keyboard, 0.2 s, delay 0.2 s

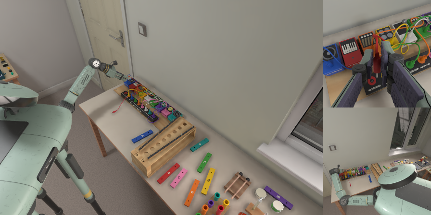R -284 911 1259, 71 67 24, 33 -1 -94, 11. Base. Camera 1108, -1 70 72, 100 1 0

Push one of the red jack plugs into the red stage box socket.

> d1 f23 w2 x4
